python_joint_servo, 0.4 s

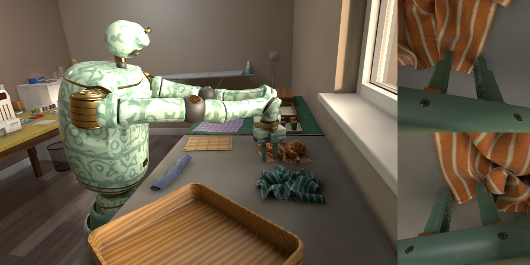R joints 94 -17 -62 15 90 -102 -45, 666 3 15, 2 4 -100, 96 28 3, 32. L joints 86 15 -61 50 98 -112 -45, 682 170 15, 4 -5 -100, -94 35 -6, 30. Torso joints 200. Base. Camera 534 -936 454, -14 94 -33, 99 12 -8
right.servo_j([1.636, -0.296, -1.084, 0.254, 1.579, -1.788, -0.778])
right.gripper.move(0.032)
left.servo_j([1.497, 0.258, -1.056, 0.870, 1.715, -1.959, -0.784])
left.gripper.move(0.030)
torso.move(0.200)
base.move(0.000, 0.000, 0.000)

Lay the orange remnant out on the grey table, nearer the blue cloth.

right.servo_j([1.640, -0.318, -1.087, 0.194, 1.567, -1.749, -0.825])
right.gripper.move(0.029)
left.servo_j([1.493, 0.248, -1.056, 0.848, 1.701, -1.942, -0.802])
